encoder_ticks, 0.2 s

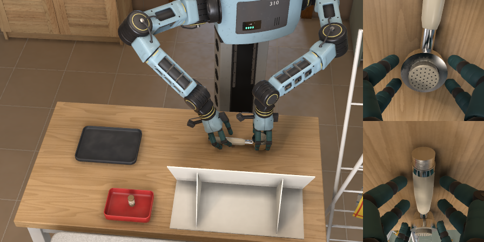R joints -54 119 25 118 -70 32 52, 423 -218 24, 14 41 -90, -95 33 0, 40, tips 19 -28 131, 19 28 131, -19 28 131, -19 -27 131. L joints 90 -7 -104 64 -84 77 -122, 466 -98 40, 1 0 -100, -98 22 0, 62, tips 19 39 131, 19 -39 131, -19 -40 131, -19 39 131. Torso joints 683. Base. Camera 1709 -601 1562, -67 12 -73, 21 98 -3
1437,3402,2336,3394,1254,2412,2638,40,19,-28,131,19,28,131,-19,28,131,-19,-27,131,3068,1966,860,2779,1087,2922,665,62,19,39,131,19,-39,131,-19,-40,131,-19,39,131,683,0,0,2048

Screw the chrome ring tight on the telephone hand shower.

1445,3406,2329,3396,1260,2410,2637,40,19,-28,131,19,29,131,-19,29,131,-19,-28,131,3069,1965,862,2778,1088,2924,664,62,19,39,131,19,-39,131,-19,-40,131,-19,39,131,683,0,0,2048
